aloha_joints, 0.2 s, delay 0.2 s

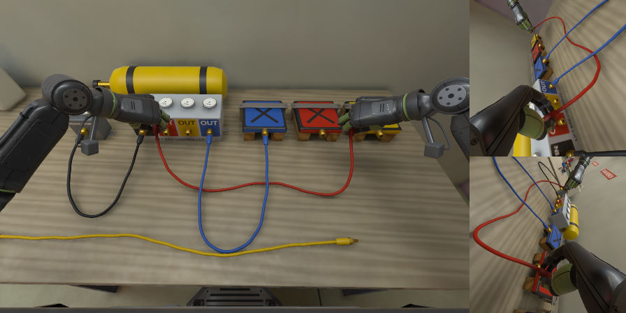R joints 32 56 -18 97 85 -73 -70, 517 -328 983, 43 -9 -90, 19 98 -1, 11, tips 15 33 124, 25 58 126, 6 59 125, -10 42 56, -22 42 51. L joints 41 50 -32 105 74 -68 -54, 525 227 984, 44 9 -89, -20 98 0, 11, tips 16 -35 123, 23 -62 125, 6 -61 125, -10 -43 56, -22 -42 51. Torso joints 458. Base. Head 0 53. Camera 97 0 1418, 60 0 -80, 0 -100 0
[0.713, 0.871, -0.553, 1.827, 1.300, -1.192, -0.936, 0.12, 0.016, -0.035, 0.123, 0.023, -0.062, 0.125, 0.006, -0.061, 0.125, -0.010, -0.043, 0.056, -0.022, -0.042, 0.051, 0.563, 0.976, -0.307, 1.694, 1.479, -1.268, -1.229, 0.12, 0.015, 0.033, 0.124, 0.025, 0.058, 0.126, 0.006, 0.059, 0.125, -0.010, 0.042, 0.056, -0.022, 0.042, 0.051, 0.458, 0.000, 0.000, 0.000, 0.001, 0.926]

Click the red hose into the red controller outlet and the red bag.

[0.737, 0.850, -0.553, 1.714, 1.464, -1.233, -1.235, 0.00, 0.017, -0.050, 0.118, 0.023, -0.055, 0.123, 0.006, -0.053, 0.121, -0.010, -0.043, 0.056, -0.022, -0.042, 0.051, 0.650, 0.883, -0.375, 1.636, 1.522, -1.344, -1.397, 0.00, 0.018, 0.054, 0.117, 0.022, 0.048, 0.122, 0.006, 0.050, 0.122, -0.010, 0.042, 0.057, -0.021, 0.042, 0.051, 0.458, 0.000, 0.000, 0.000, 0.001, 0.926]
